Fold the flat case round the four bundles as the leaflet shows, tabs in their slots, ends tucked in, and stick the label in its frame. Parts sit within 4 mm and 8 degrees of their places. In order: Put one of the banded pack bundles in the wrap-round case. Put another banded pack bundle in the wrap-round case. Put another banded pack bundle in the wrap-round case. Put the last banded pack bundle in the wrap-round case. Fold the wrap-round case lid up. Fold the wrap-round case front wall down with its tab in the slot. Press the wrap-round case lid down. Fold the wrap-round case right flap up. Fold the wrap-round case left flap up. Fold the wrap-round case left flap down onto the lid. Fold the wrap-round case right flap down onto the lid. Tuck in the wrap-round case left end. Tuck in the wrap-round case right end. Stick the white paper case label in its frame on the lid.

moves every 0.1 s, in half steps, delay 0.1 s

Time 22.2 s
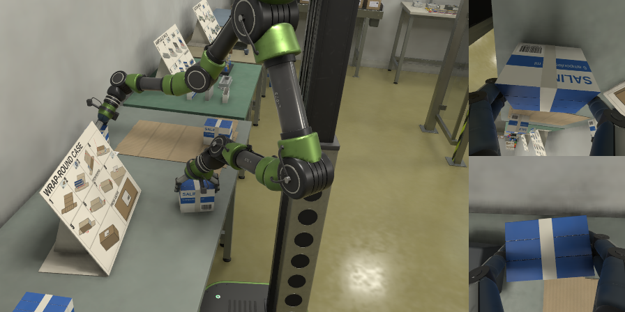C529 R374709654453588502503500600109t500438646i512564646m488565647e479638642 L480709566492588546401500483109t500564646i512438647m488438647e548636474

Rt500535501i500470502m500473502 Lt500466501i500529502m500528502
R505480509500502500500t500537499i500467501m500470501 L503482508t500465499i500533501m500532501
R511446526498504499500 L505450524500502500500
R522430555498510499500t500535499 L508432553500506500500i500534501m500533501
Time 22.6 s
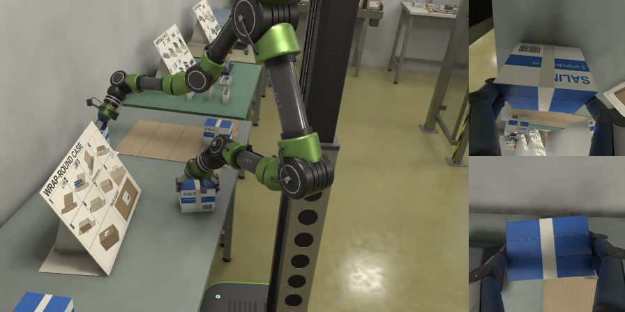C529 R374709654453588502503500600105t500440646i512563647m488563647e479639642 L480709566492588546401500483105t500560647i512437647m488437647e548636474

R534440588499516497500i500466500 L513442586500510500500
R545466610499522497500 L516466611498512499500
R550486623499524497500 L517482624500512500500
R550496628501524498500 L517492629500512500500
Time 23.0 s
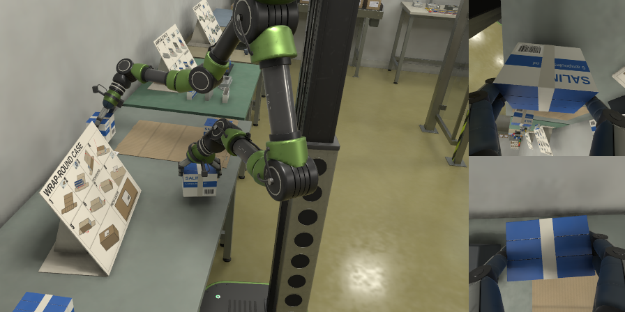C529 R379699669455589506513501599105t500441646i512563647m488563647e484640646 L482699581495588546401500489105t500560646i512437647m488438647e535642480

R550496628501524498500 L520496628500514500500
R551496626501526498500 L520496628500514500500
R552496624501526498500 L519496625500514500500
R552496624501526498500 L519496625500514500500
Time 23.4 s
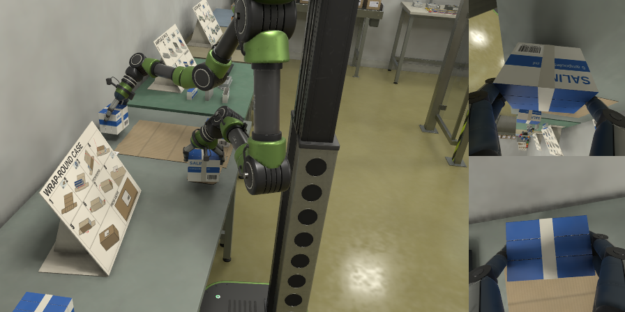C529 R387699692457589512528501596105t500441646i512563647m488563647e487639653 L484699603498589546400500496105t500560646i512437647m488438647e525648497

R549494625503524499500 L517496624500514500500
R549494625502524501500 L517494624500514500500
R551496626502524501500 L517494624502512501500
R551496626502526501500 L519494625503512499500
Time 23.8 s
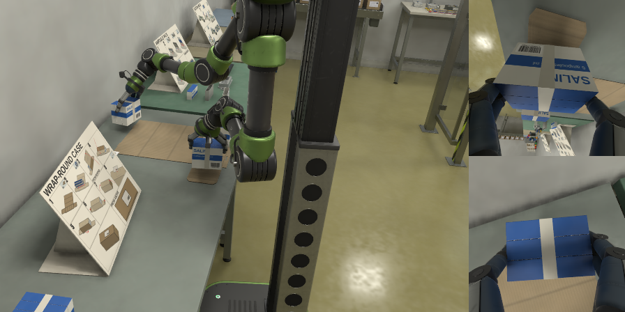C529 R395699711459590517539500592105t500441646i512563647m488563647e487637659 L487699623502589546400500503105t500560646i512437647m488438647e521650512

R552496624502526501500 L519496625503512499500
R551494621502524501500 L517494624502514501500
R550494623502524501500 L517494624502514501500
R550494623504524502500 L514494601502512501500
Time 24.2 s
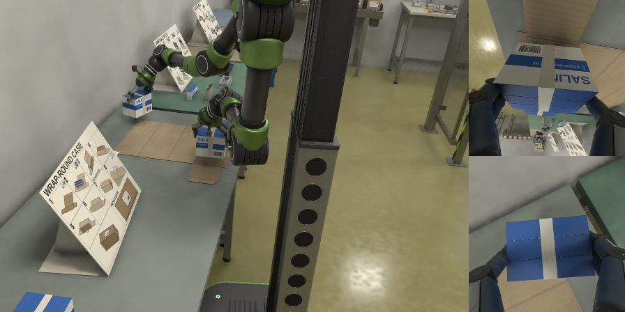C529 R404699736462589524554500584105t500441646i512563647m488563647e487631672 L490699648505589546401500512105t500560646i512437647m488438647e517648537

R552494624503526503500 L511494561
R544494601503522503500
R528492557 L504496502
R514492519
